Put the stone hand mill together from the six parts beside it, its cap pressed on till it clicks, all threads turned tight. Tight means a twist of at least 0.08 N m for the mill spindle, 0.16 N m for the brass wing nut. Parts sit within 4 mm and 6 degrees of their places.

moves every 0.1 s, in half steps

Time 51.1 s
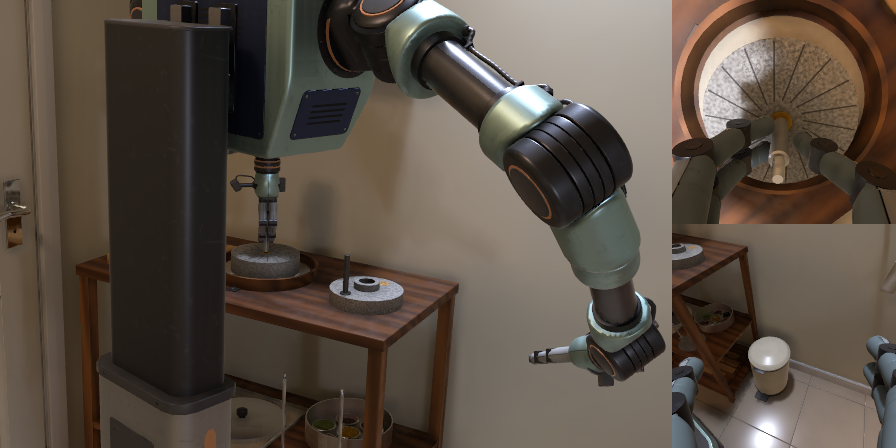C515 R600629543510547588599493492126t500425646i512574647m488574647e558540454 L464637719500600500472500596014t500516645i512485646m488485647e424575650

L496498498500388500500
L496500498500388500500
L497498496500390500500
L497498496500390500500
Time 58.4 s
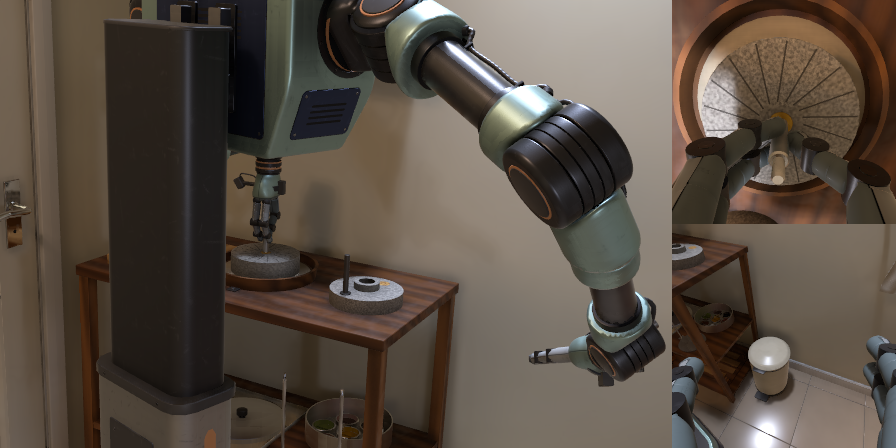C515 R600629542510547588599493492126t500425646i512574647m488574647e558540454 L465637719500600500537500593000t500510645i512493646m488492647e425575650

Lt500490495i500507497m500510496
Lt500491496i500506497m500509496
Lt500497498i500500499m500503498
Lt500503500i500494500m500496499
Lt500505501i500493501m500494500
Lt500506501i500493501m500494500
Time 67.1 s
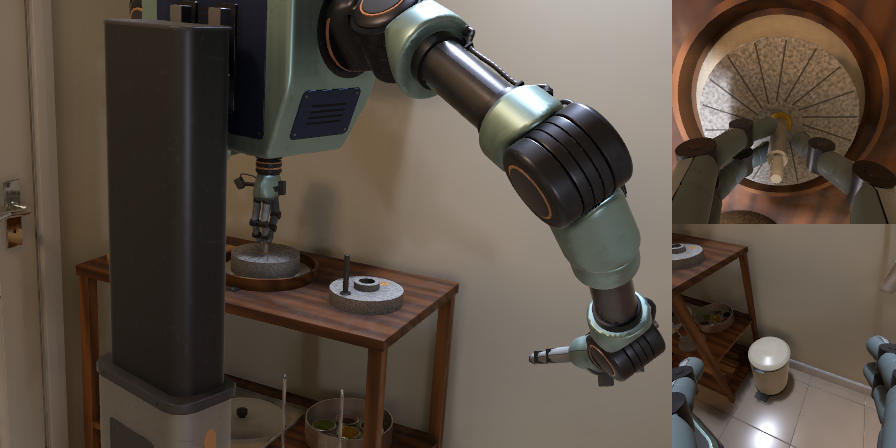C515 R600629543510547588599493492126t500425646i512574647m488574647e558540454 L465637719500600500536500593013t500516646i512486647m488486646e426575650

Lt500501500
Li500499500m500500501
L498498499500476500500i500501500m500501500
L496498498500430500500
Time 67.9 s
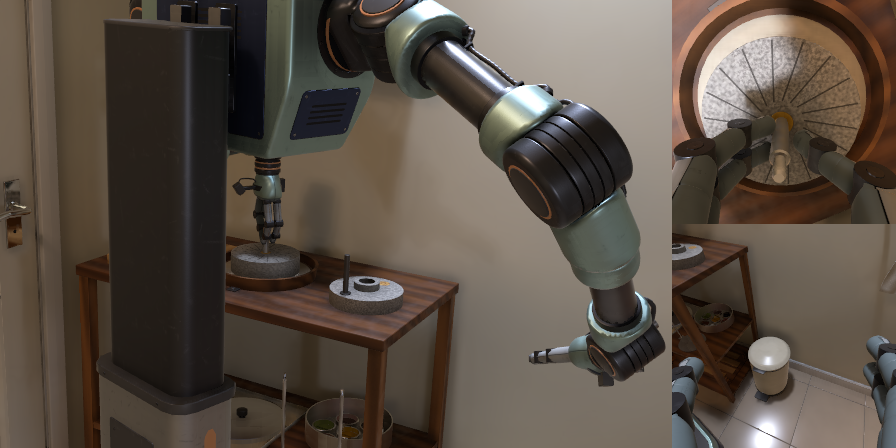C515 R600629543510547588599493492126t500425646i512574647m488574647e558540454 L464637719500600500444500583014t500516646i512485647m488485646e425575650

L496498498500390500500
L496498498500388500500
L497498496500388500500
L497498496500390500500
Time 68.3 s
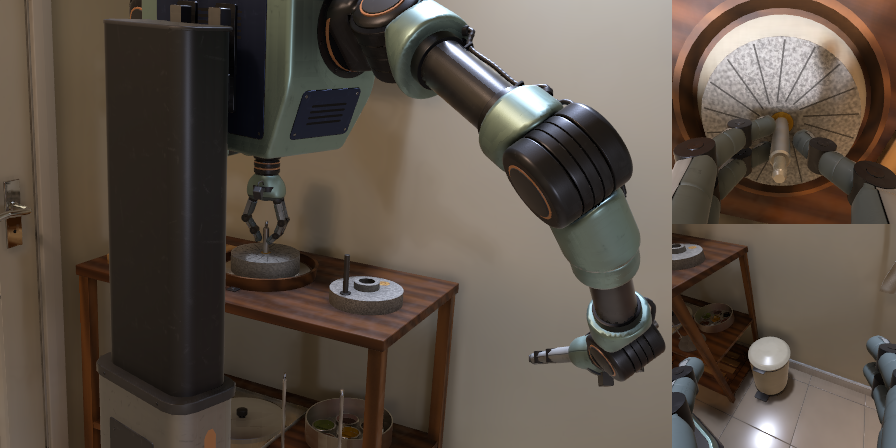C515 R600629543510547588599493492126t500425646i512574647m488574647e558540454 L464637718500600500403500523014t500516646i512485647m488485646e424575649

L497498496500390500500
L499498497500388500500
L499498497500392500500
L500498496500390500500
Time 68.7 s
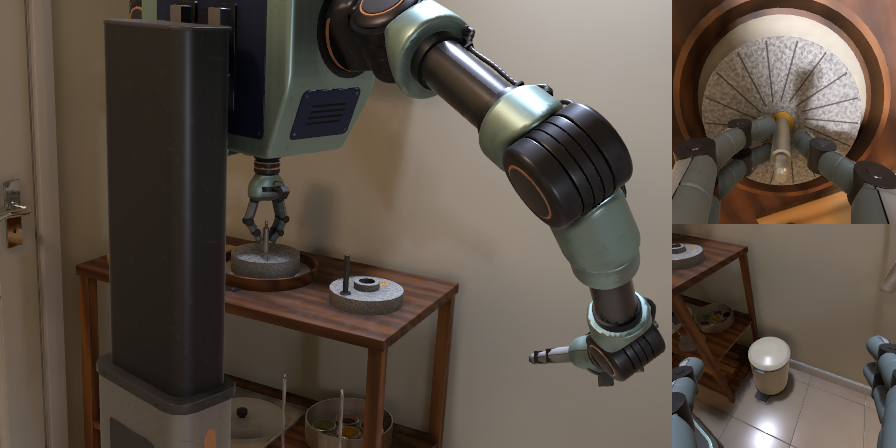C515 R600629543510547588599493492126t500425646i512574647m488574647e558540454 L464637718500600499424500435014t500516646i512485647m488485646e424575649

L500500496502390501500
L501500498502390501500
L501498498501414498500
L499498497501458498500
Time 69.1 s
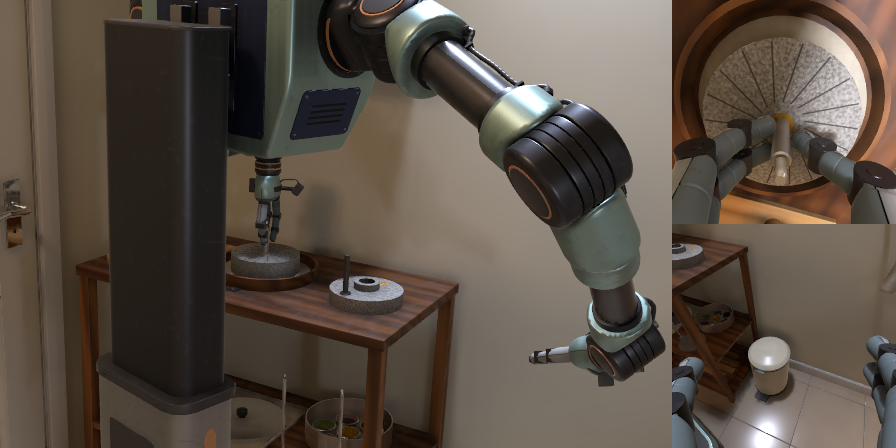C515 R600629543510547588599493492126t500425646i512574647m488574647e558540454 L465637717500600500482500402014t500516646i512485647m488485646e424576649

hold
hold
hold
Lt500495500i500505500m500505500
hold
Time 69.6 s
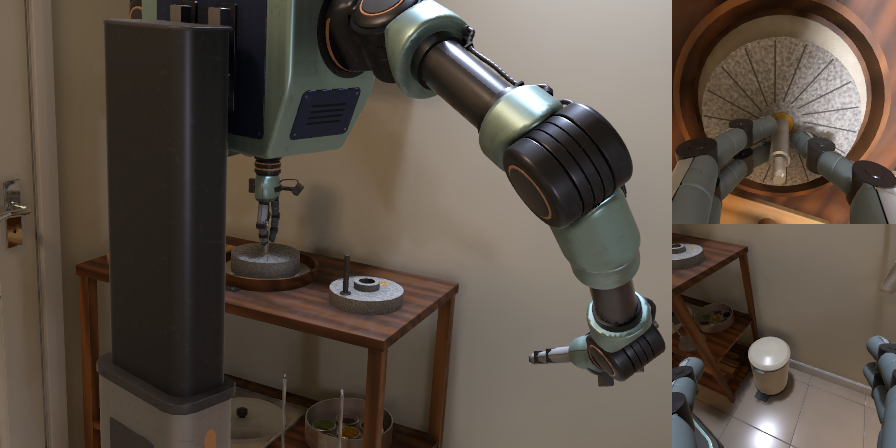C515 R600629543510547588599493492126t500425646i512574647m488574647e558540454 L464637717500600500484500401009t500514646i512487647m488487647e424576649

Lt500495500i500506500m500505500
Li500506500m500502500
Lt500500499i500503500m500499500
Lt500490495i500507496m500508496
Lt500482491i500512493m500514494
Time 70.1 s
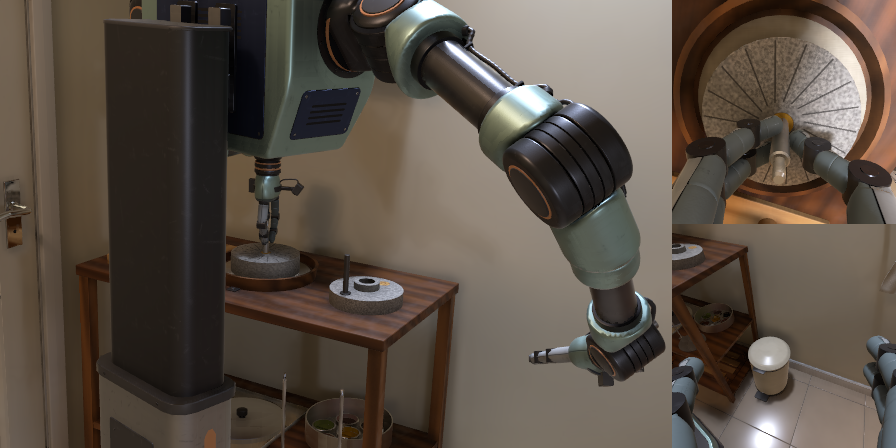C515 R600629543510547588599493492126t500425646i512574647m488574647e558540454 L465637717500600500484500401004t500512645i512491647m488489646e424576649

Lt500481491i500513493m500515494
L497496501500522500500
L496496503500562500500i500509496m500514494
L496498503500590500500t500482490m500515493
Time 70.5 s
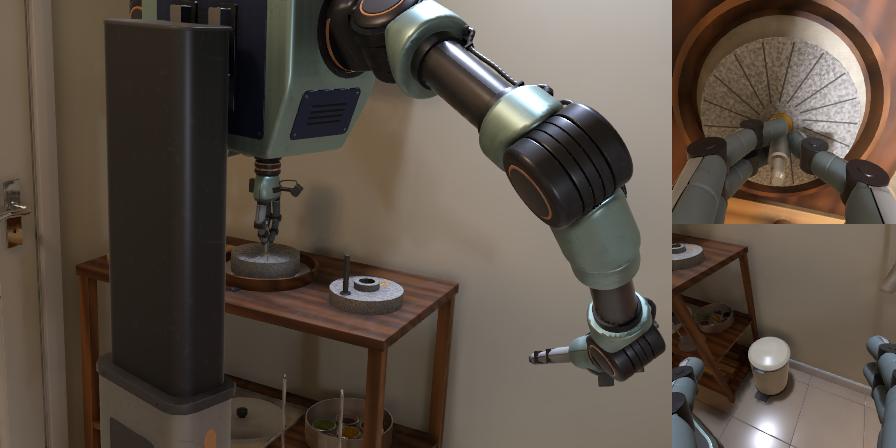C515 R600629542510547588599493492126t500425646i512574647m488574647e558540454 L464638717500600500464500407000t500510645i512495645m488491646e424576649

L496498503500600500500t500479489i500511495m500517492
L496496503500598500500t500477487i500512494m500519491
L498496504500598500500t500476486i500513493m500520490
L499498506500600500500i500514493m500519491
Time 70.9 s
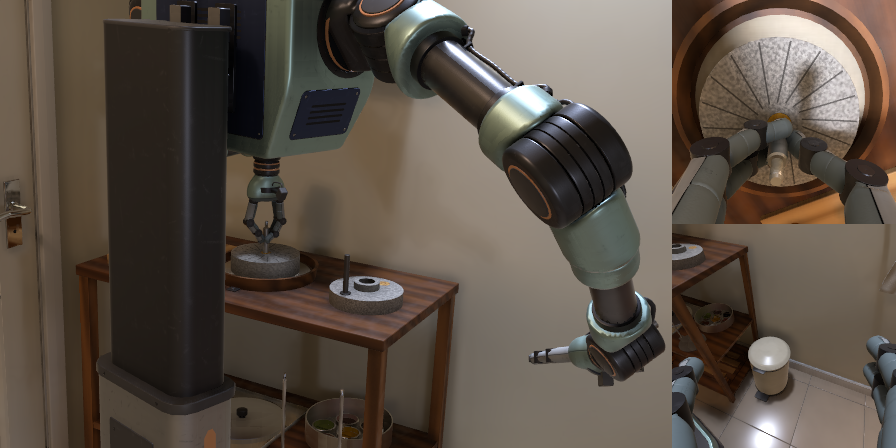C515 R600629542510547588599492492126t500425646i512574647m488574647e558540454 L464638717500600500410500455000t500508644i512499643m488491646e424576649

L500496504500602500500i500511494
L500496504501602498500
L503496504499602497500
L503496504500598500500
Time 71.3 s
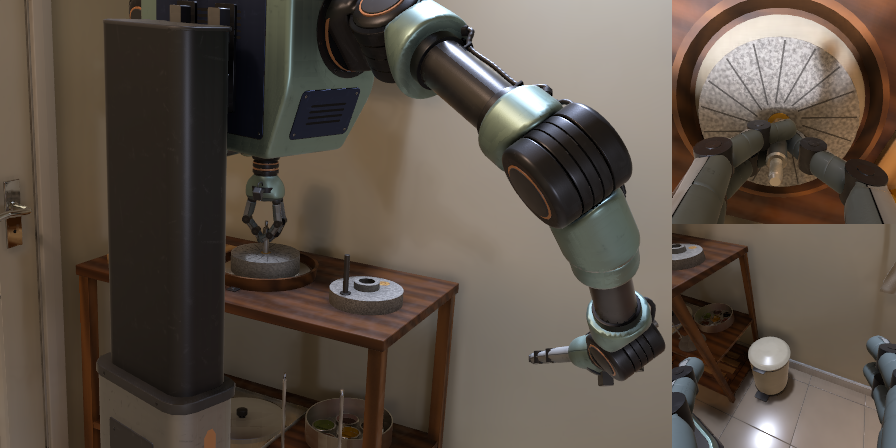C515 R600629543510547588599492492126t500425646i512574647m488574647e558541454 L463638718500600500404500529000t500508644i512501642m488491646e424575649

L504496502500600500500
L504496502500602500500
L504496500500602500500
L505496498500598500500
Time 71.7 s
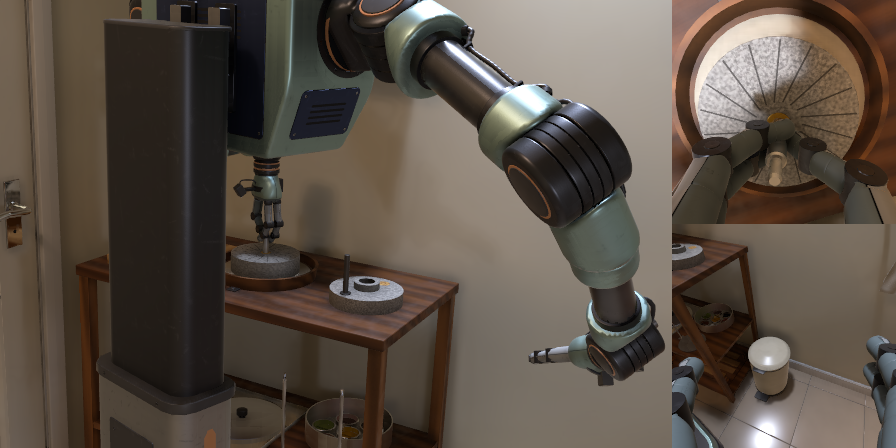C515 R600629543510547588599492492126t500425646i512574647m488574647e558540454 L464638719500600500449500586000t500508644i512500643m488492646e424575650

L499498497500500500500
hold
hold
hold
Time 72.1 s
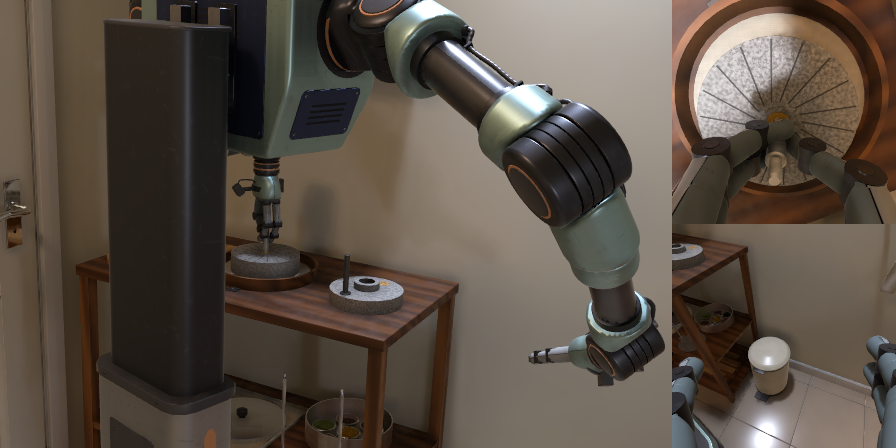C515 R600629543510547588599492492126t500425646i512574647m488574647e558540454 L464638719500600501449500586000t500507644i512500642m488492646e424575650

L499498497
hold
L499498497500506500500
L499498497500516500500
L499498497499520502500
L499498497499522502500
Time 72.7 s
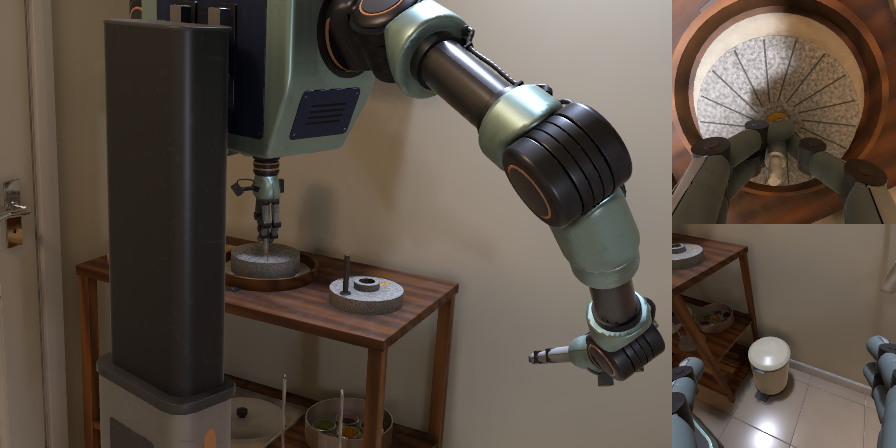C515 R600629543510547588599492492126t500425646i512574647m488574647e558540454 L464638719501600501458499591000t500507644i512499643m488493645e424575650

L499498497499524502500
L499498497500524500500
L499498497500518500500
hold
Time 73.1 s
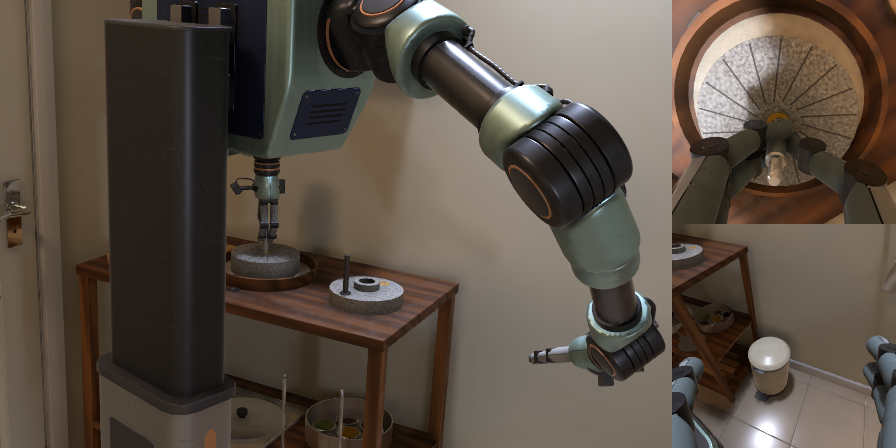C515 R600629543510547588599492492126t500425646i512574647m488574647e558540454 L464638719501600501472499596000t500507644i512498643m488494645e424575650

hold
Lt500480488i500510495m500514492
Lt500494496i500497501m500500498
Lt500521502i500477504m500482502
Lt500533502i500461504m500467502
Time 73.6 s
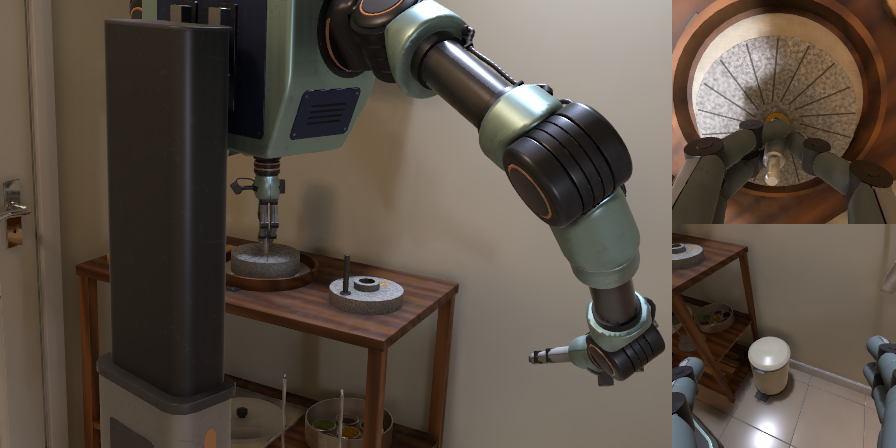C515 R600629543510547588599492492126t500425646i512574647m488574647e558540454 L464638720500600501473499596007t500516645i512493643m488490645e425575650

Lt500533502i500460504m500466502
L501498489t500523500i500461503m500468501
Li500482499m500483499
Li500495499m500493499
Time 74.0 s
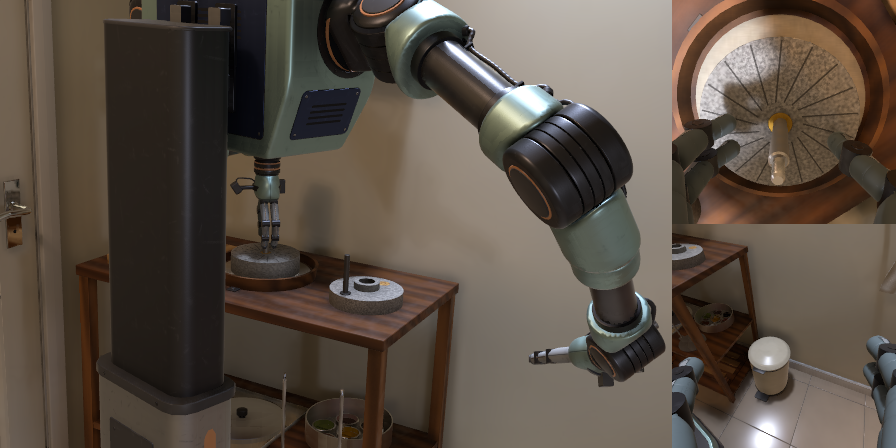C515 R600629542510547588599493492126t500425646i512574647m488574647e558540454 L464638719500600501473499596074t500545646i512453647m488455647e425575650

Lm500499500
Li500502500
L498494499
L498472499
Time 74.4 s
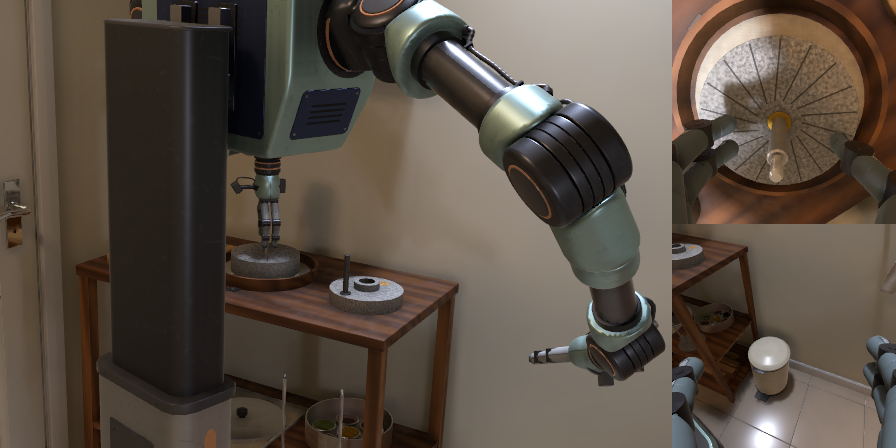C515 R600629543510547588599492492126t500425646i512574647m488574647e558540454 L464637719500600500473500596074t500546646i512455646m488455647e425575650

L500448496
L507430488502502496500
L520428475504502493500
L543450450509504487500
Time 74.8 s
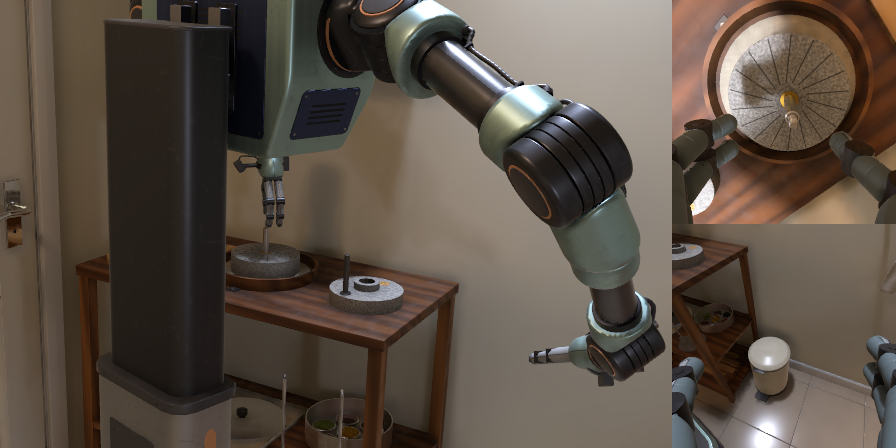C515 R600629543510547588599493492126t500425646i512574647m488574647e558540454 L468623715504600504474498597074t500546646i512455646m488455647e420574650

L561480429512508482500
L570492422513508480500
L572492421511508479500
L569492423511508479500
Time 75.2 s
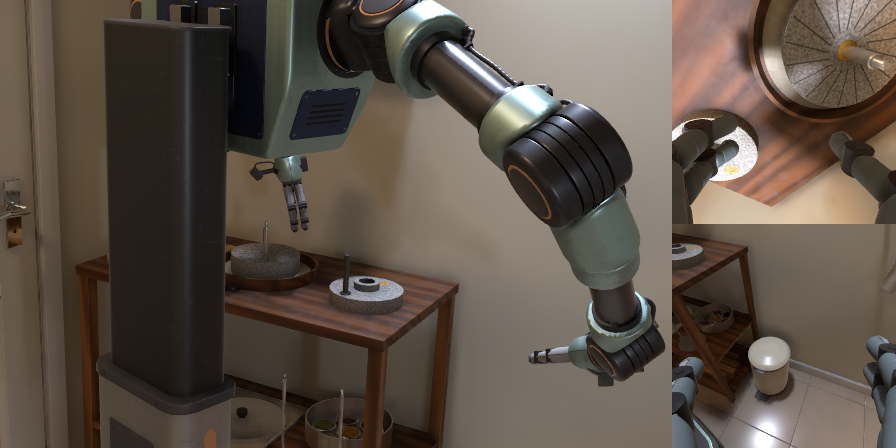C515 R600629542510547588599493492126t500425646i512574647m488574647e558540454 L484621698519597513480491598074t500546646i512455646m488455647e418582638

L569492423514508478500
L569492423514508478500
L569492423513508480500
L567492427513508480500
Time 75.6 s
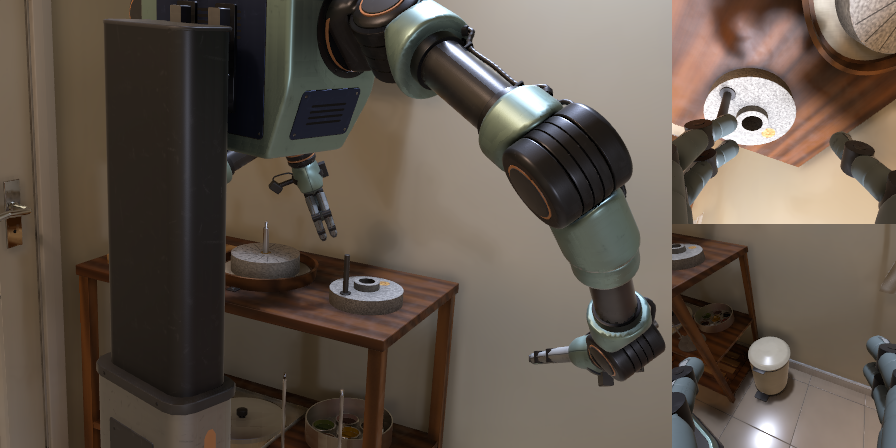C515 R600629542510547588599492492126t500425646i512574647m488574647e558540454 L500619682535591521483484597074t500546646i512455646m488455647e423590621

L562494431512506482500
L544494449508504486500
L528496465506504489500
L512498486
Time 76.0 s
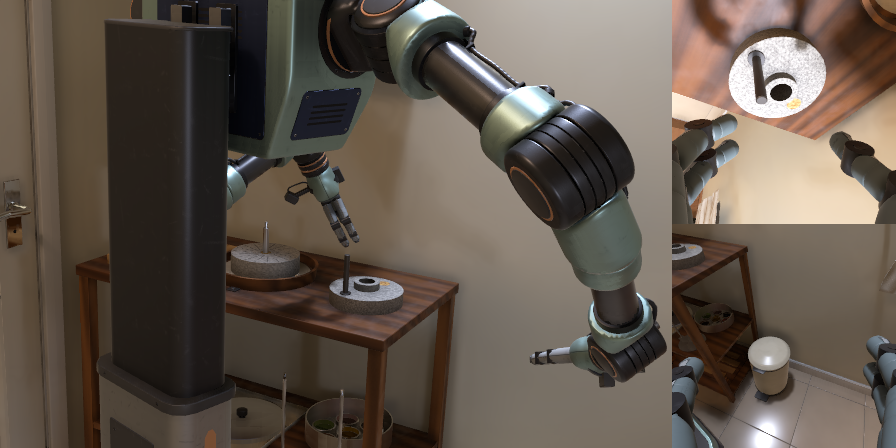C515 R600629542510547588599493492126t500425646i512574647m488574647e558540454 L510618672544586526485479597074t500546646i512455646m488455647e432593603

hold
hold
hold
L511518506493500512500
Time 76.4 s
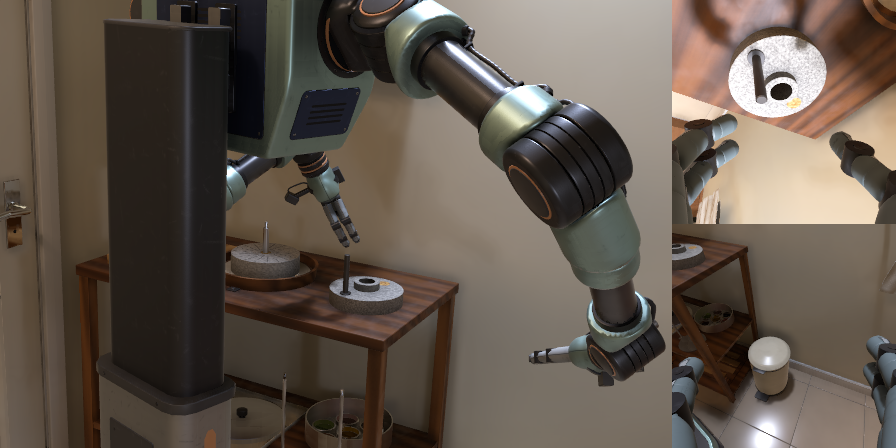C515 R600629543510547588599493492126t500425646i512574647m488574647e558541454 L509618672544586525485479597074t500546646i512455646m488455647e432593603

L524540515485498524500
L533554523480498532500
L536560526477498538500
L537560524477498538500
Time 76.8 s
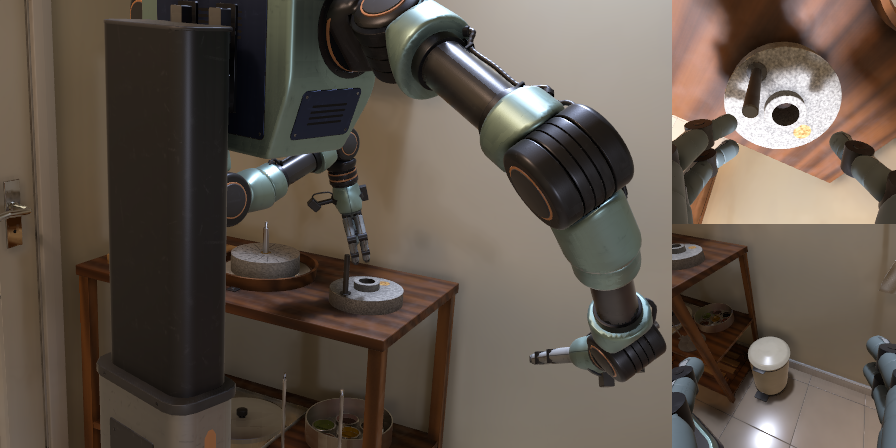C515 R600629542510547588599493492126t500425646i512574647m488574647e558541454 L517631677519598511487492599074t500546646i512455646m488455647e450590612

L532556522481498535500
L525552518484498530500
L517546511489500521500
L504538505495500509500
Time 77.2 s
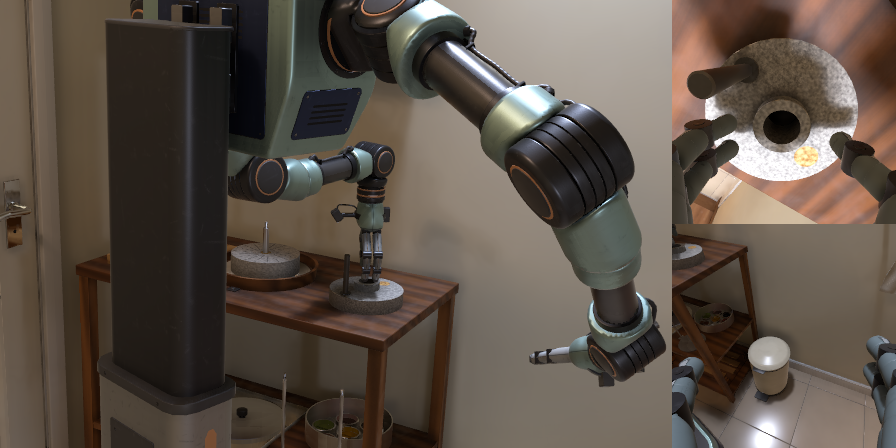C515 R600629543510547588599493492126t500425646i512574647m488574647e558540454 L522642680500600500488500599074t500546646i512455646m488455647e465582623

L497530501
L496524500
L496512498500500500500
L496504498
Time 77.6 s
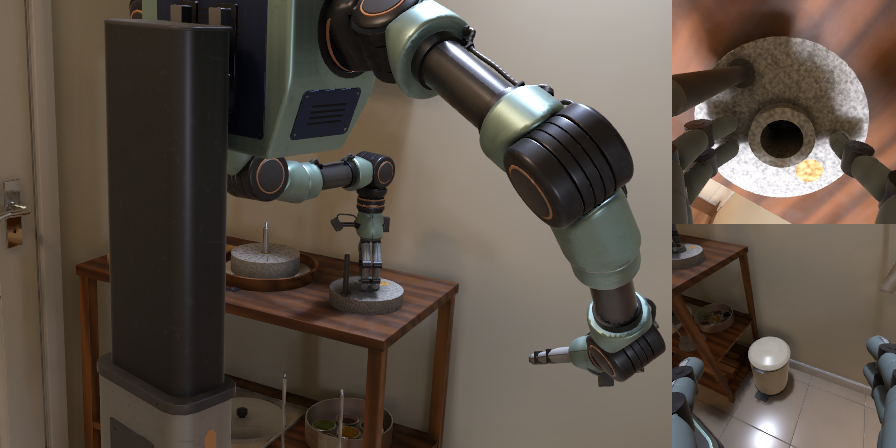C515 R600629542510547588599493492126t500425646i512574647m488574647e558540454 L522647680500600500487500599074t500546646i512455646m488455647e465581624

hold
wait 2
L497502501
L497508501
L500510500
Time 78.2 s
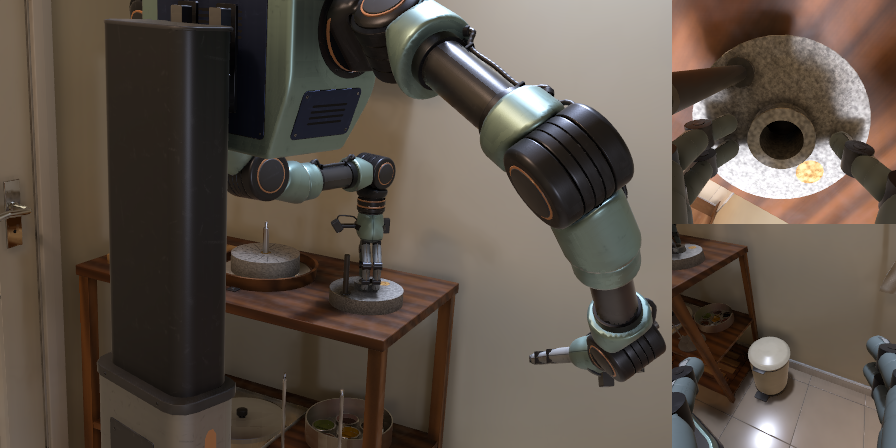C515 R600629542510547588599493492126t500425646i512574647m488574647e558540454 L522648680500600500487500599074t500546646i512455646m488455647e466581625

L500508500
L500508500
L498508499
L496498500
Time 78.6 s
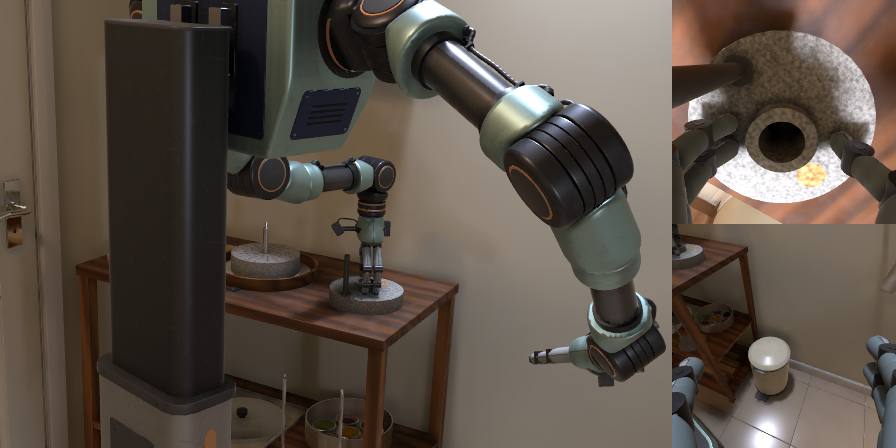C515 R600629542510547588599493492126t500425646i512574647m488574647e558540454 L522649680500600500488500599074t500546646i512455646m488455646e466581625

hold
hold
L498498499
hold
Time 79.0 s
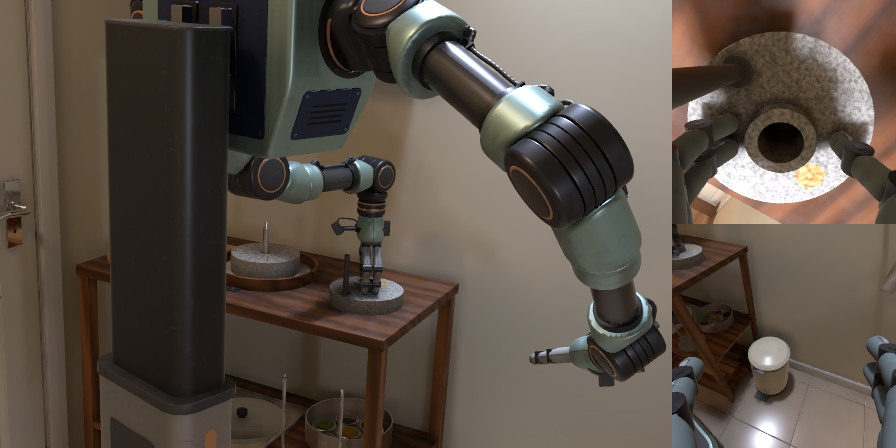C515 R600629543510547588599493492126t500425646i512574647m488574647e558540454 L522649680500600500488500599074t500546646i512455646m488455647e466581625

hold
Lt500495500i500505500m500505500
hold
Li500505500
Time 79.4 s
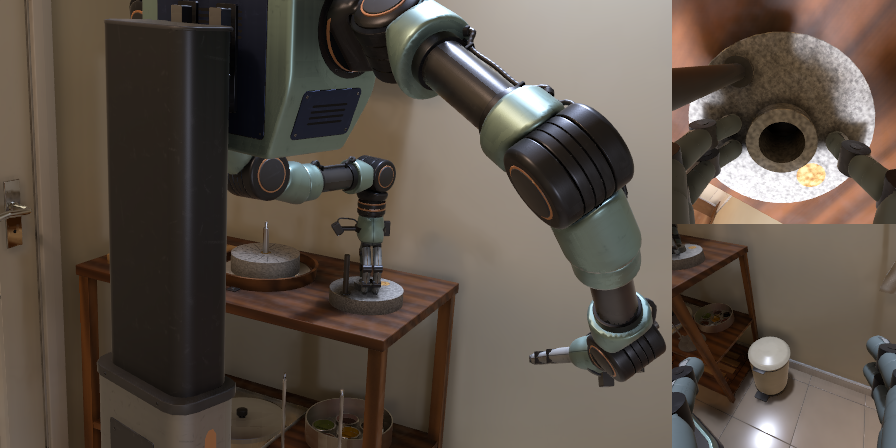C515 R600629542510547588599493492126t500425646i512574647m488574647e558540454 L522649680500600500487500599067t500542646i512459646m488458647e466581625

Lt500495500i500505500m500505500
Lt500495500i500505500m500505500
Lt500495500i500505500m500505500
Lt500495500i500505500m500505500
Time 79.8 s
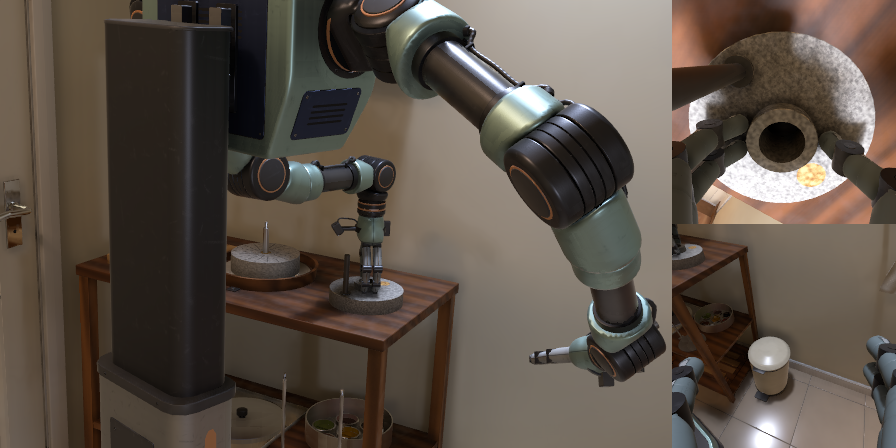C515 R600629542510547588599493492126t500425646i512574647m488574647e558540454 L522649680500600500487500599056t500537646i512464646m488463647e466581625

Lt500495500i500505500m500505500
Lt500495500i500505500m500505500
Lt500495500i500505500m500505500
Lt500500499i500499500m500505500
Li500499500m500505500
Lt500490498i500508499m500507499
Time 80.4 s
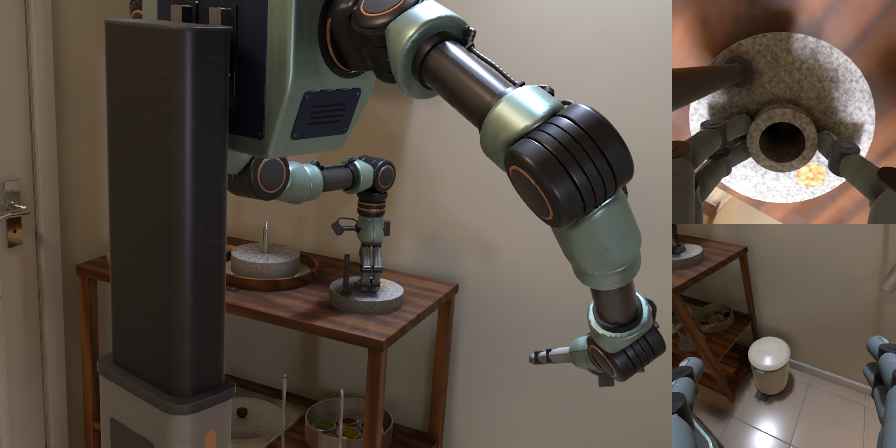C515 R600629542510547588599493492126t500425646i512574647m488574647e558540454 L522649680500600500487500599048t500533645i512467647m488468647e466581625

Lt500479495i500516497m500514497
Lt500472491i500521494m500520494
Lm500521494
L498496499t500473491i500521494m500522494
L498492499
L498488499
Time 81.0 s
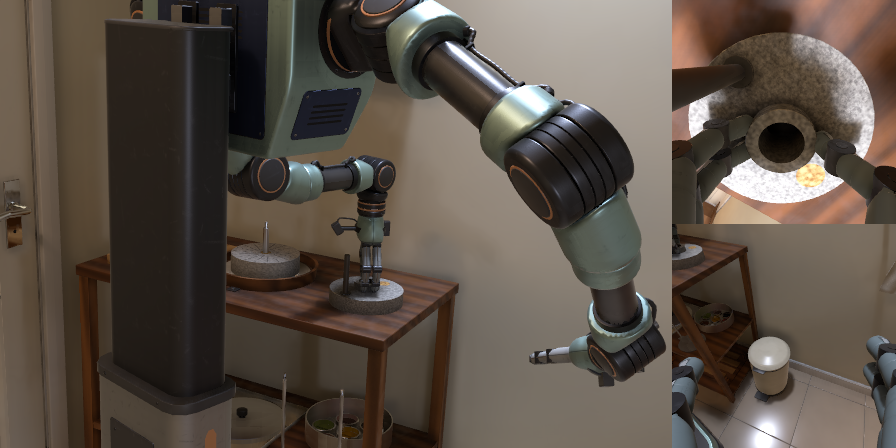C515 R600629543510547588599493492126t500425646i512574647m488574647e558540454 L522649680499600500487500599045t500530645i512469646m488469647e466581625

L498486499
L498482499
L498476499
L500472500
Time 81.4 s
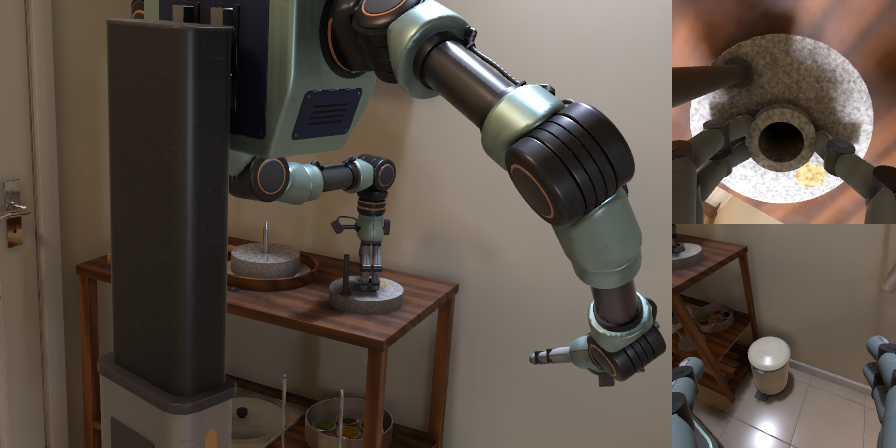C515 R600629543510547588599493492126t500425646i512574647m488574647e559540454 L522648680499600500487500599044t500530645i512469646m488468647e465582624

L499470502
L497476501
L498470499
L498474499
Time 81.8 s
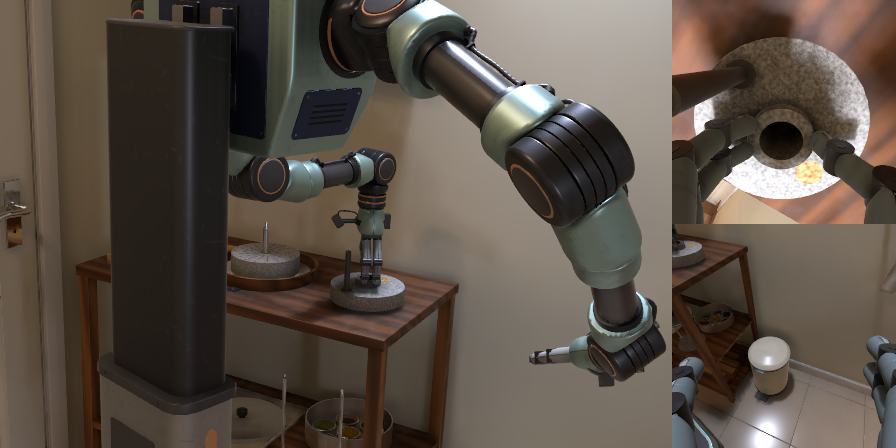C515 R600629543510547588599493492126t500425646i512574647m488574647e559540454 L523643681500600501487499599024t500518642i512478644m488477645e465582624

hold
L493516496t500488496i500513497m500513497
Lt500514508i500491505m500491505
Lt500511509i500494506m500494506
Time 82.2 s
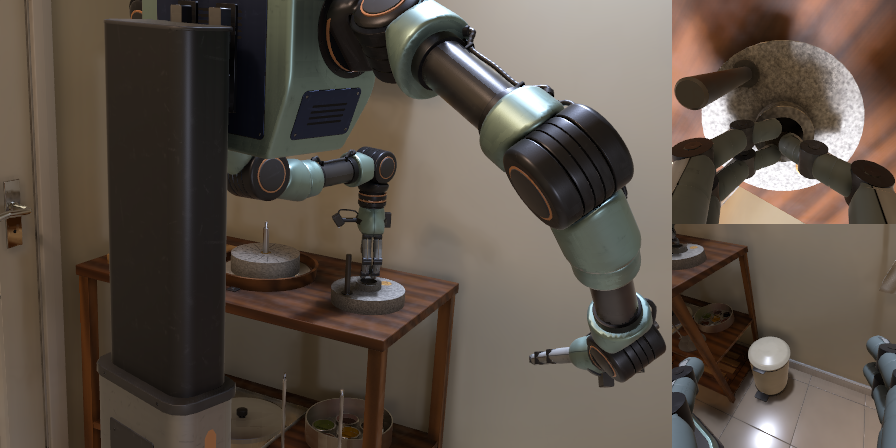C515 R600629542510547588599493492126t500425646i512574647m488574647e558540454 L523644680500600500487500599006t500510641i512486644m488487644e466581625

Lt500508507i500496505m500497504
hold
L496498498t500496501i500504500m500505500
Lt500495500i500505500m500505500
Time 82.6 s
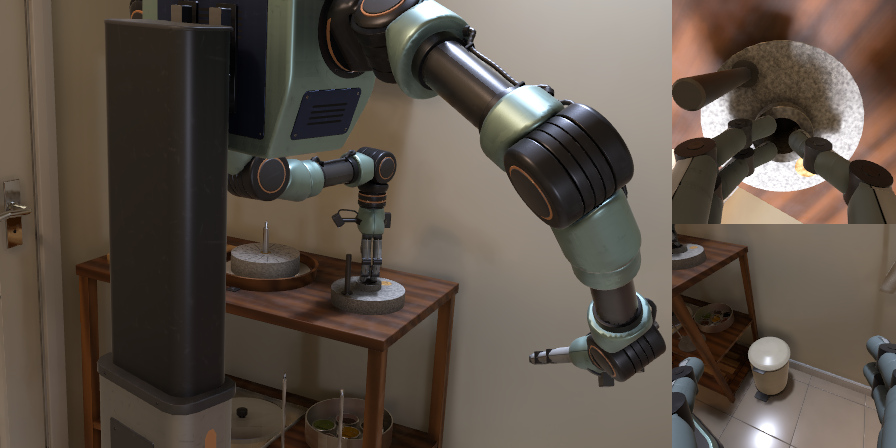C515 R600629542510547588599493492126t500425646i512574647m488574647e558540454 L522644680500600500487500599009t500513646i512486647m488487646e466581625

Lt500495500i500505500m500505500
Rt500501500i500499500m500499500 Lt500495500i500505500m500505500
Rt500509500i500491500m500491500 Lt500496500i500506500m500505500
Rt500512500i500488500m500488500 Li500506500m500504500
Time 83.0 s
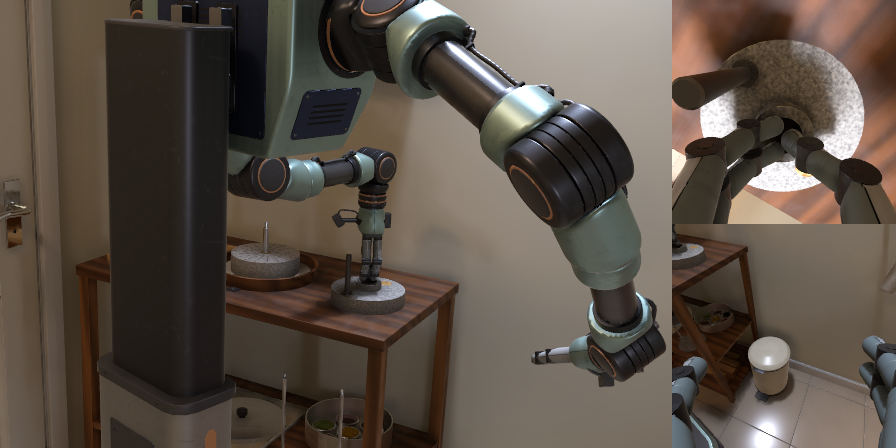C515 R600629542510547588599493492119t500431646i512568647m488568647e558540454 L523644680500600500487500599000t500506646i512492647m488494647e466581625

Rt500511500i500489500m500489500 Lt500494497i500505498m500505498
Rt500508499i500490499m500490499 Lt500484492i500511494m500512494
Rt500506500i500489500m500489500 Lt500477486i500517490m500518490
Rt500506500i500489500m500489500 Lt500482490i500513493m500514493
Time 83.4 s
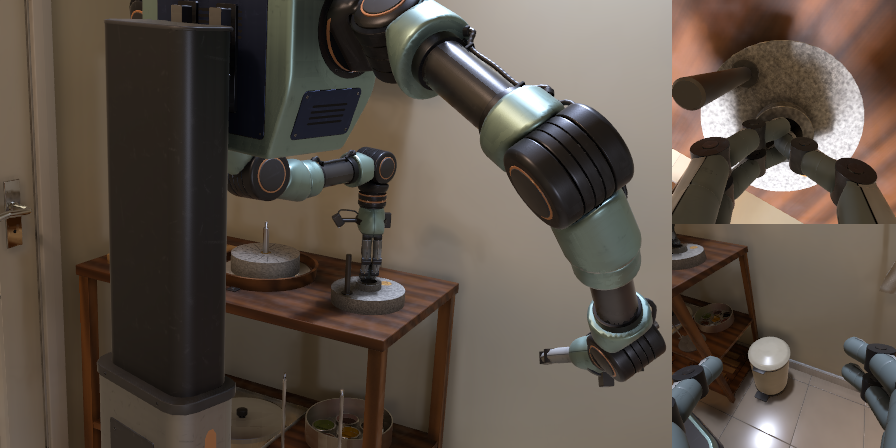C515 R600629542510547588599493492095t500442646i512554647m488554647e558540454 L522644680500600500487500599000t500501643i512497645m488497645e466581625

Rt500506500i500488500m500488500 Lt500490495i500508497m500509497
Rt500507500i500489500m500489500 Lt500496498i500503499m500504499
Rt500508500i500489500m500489500 L497482501t500501499i500498500m500499499
Rt500509500i500488500m500488500 L497458501t500516501i500485501m500485501
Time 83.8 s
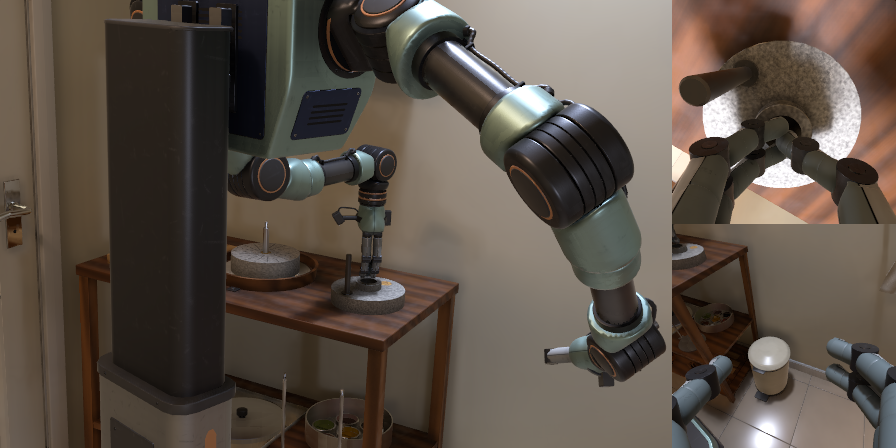C515 R600629542510547588599493492073t500450646i512540647m488540647e558540454 L522642681500600500487500599000t500503644i512495645m488495646e466581625

Rt500509500i500495500m500495500 L498436499t500528501i500475501m500473501
Rt500509500i500495500m500495500 L496422498t500527501i500476501
Rt500508500i500497500m500497500 L496426498t500520500i500482500m500482500
Rt500500499i500498500m500498500 L497444501i500491500
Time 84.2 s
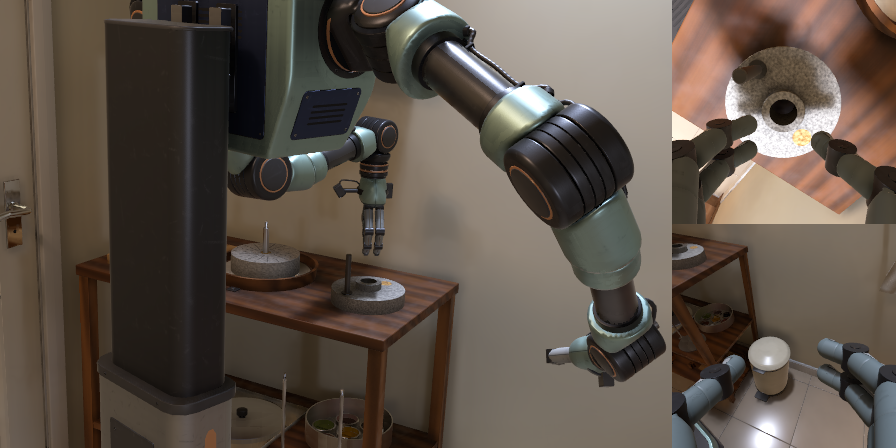C515 R600629542510547588599493492058t500460646i512535647m488535647e558540454 L522628680500600500487500599043t500531645i512471647m488471647e467581624

Rt500508499i500491499m500491499 L497468501t500504500
Rt500505500i500499500m500499500 L497488501i500499500m500499500
hold
Rt500502500i500503500m500503500
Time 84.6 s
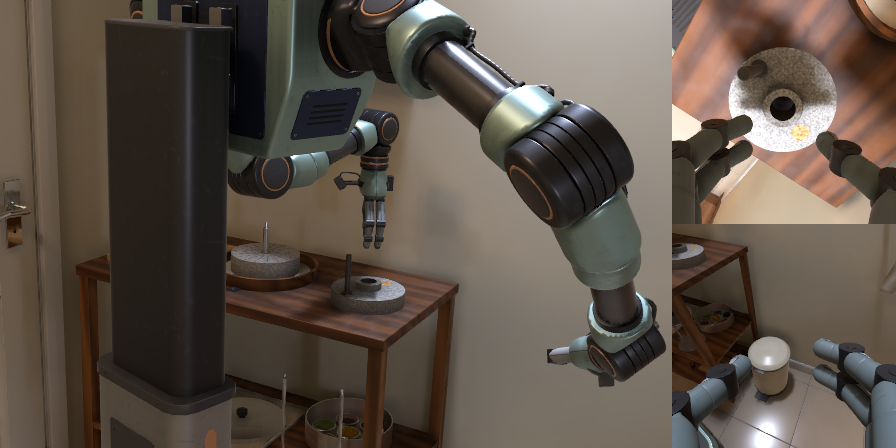C515 R600629542510547588599493492050t500465645i512532647m488532647e558540454 L522624680500600500487500599051t500535645i512467647m488467647e468580625

hold
L498492499
L498482499
L497482501
hold
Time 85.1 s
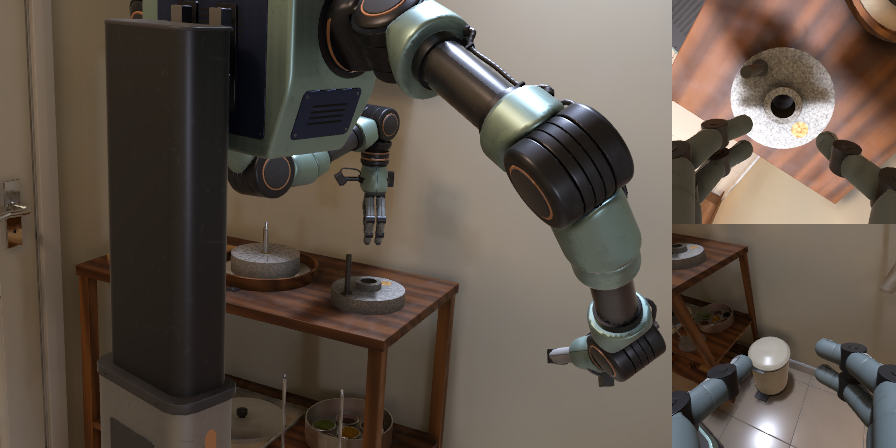C515 R600629542510547588599493492050t500466645i512533647m488533647e558540454 L523622680500600500487500599051t500535645i512467647m488467647e468580625

hold
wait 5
B499502501
B497511504
B493525508
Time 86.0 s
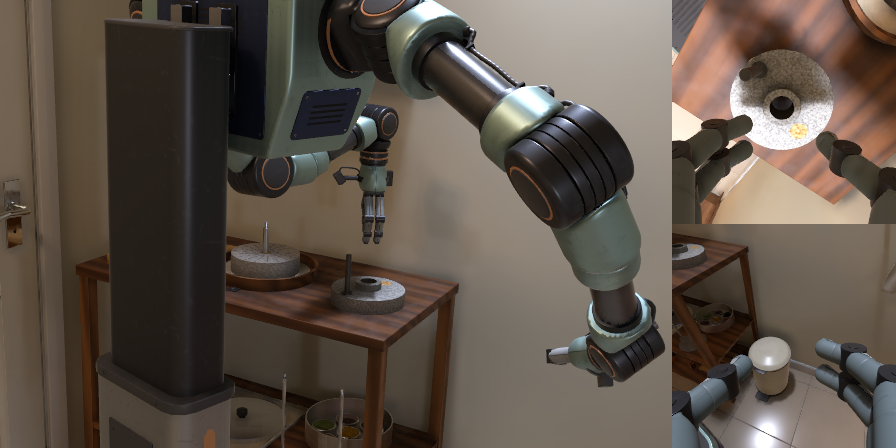C515 R599630543510547588599493493050t500466645i512533647m488533647e557540455 L521622681499600500487499599051t500535645i512467647m488467647e466580626

B488540512
L482500508 B485548515
B484552517
B485547515
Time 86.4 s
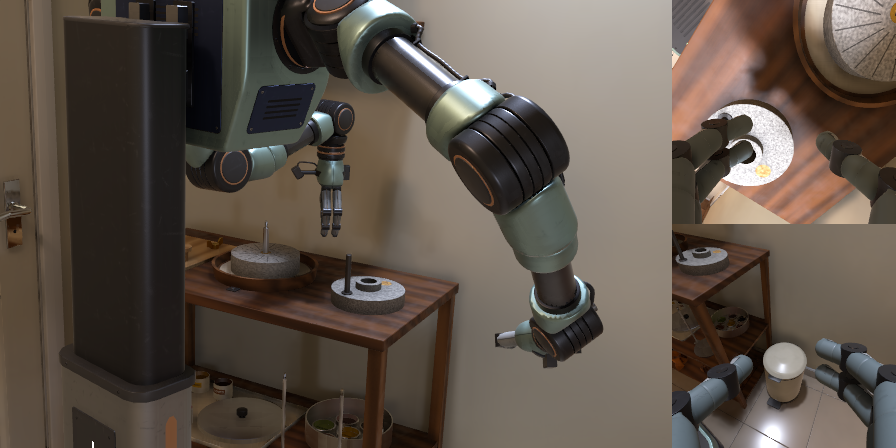C515 R579629559506547588600492497050t500466645i512533647m488533647e543540468 L495622693500600500483500598051t500535645i512467647m488467647e444580634

B489536512
B494521507
hold
hold
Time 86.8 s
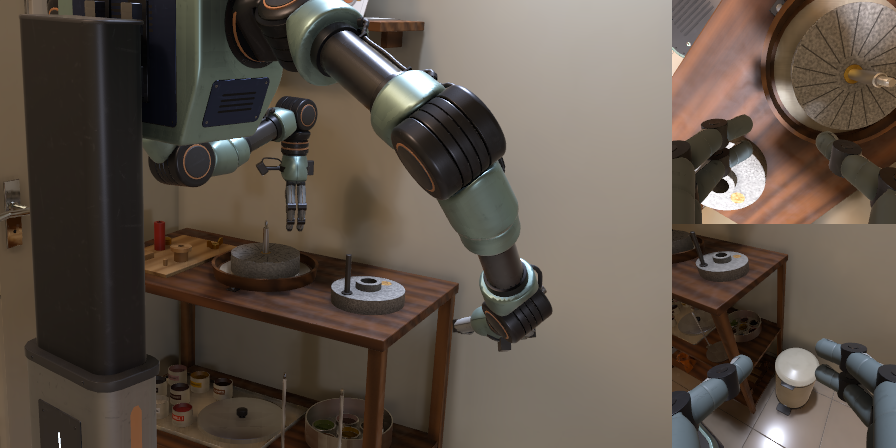C515 R568628566504547588600492499050t500466645i512533647m488533647e534541475 L481622699500600500480500598051t500535645i512467647m488467647e432580639

hold
hold
hold
hold
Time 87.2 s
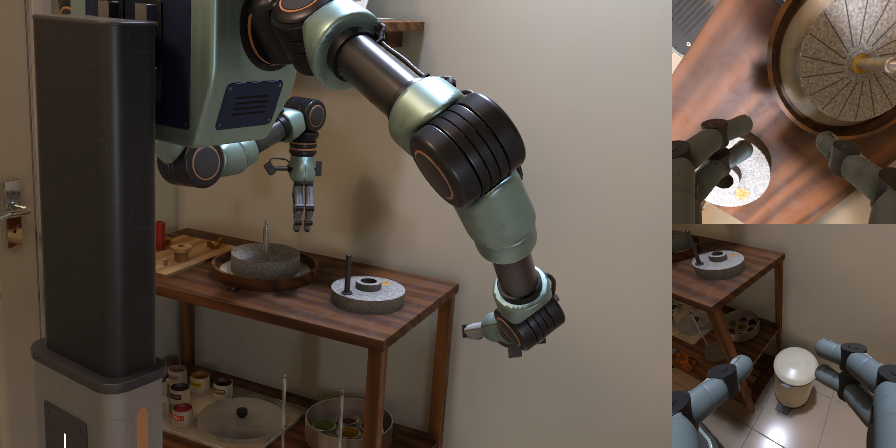C515 R571630565504547588600493499050t500466645i512533647m488533647e535540474 L484622697499600500481500598051t500535645i512467647m488467647e433580638

hold
hold
hold
hold
